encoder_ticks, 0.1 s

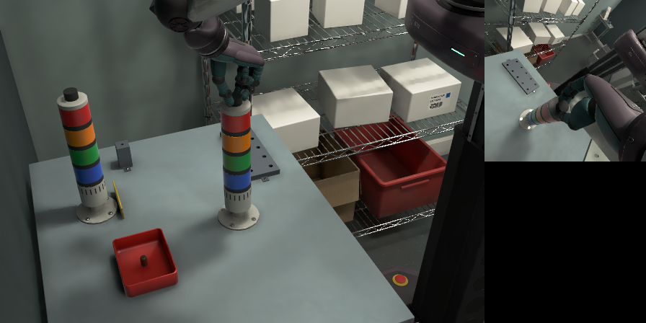R joints -28 68 -53 80 28 85 133, 497 -80 298, 0 -1 -100, -94 -34 0, 16, tips 9 31 123, 25 61 124, 8 64 125, -10 43 56, -22 42 51. Torso joints 946. Base. Camera 803 772 833, -28 -75 -60, -93 36 -2
1727,2820,1441,2956,2362,3015,3565,16,9,31,123,25,61,124,8,64,125,-10,43,56,-22,42,51,946,0,0,2048

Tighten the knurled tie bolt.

1767,2838,1431,2921,2432,3090,3671,2,24,63,109,22,49,120,6,47,117,-11,43,56,-22,42,51,947,0,0,2048
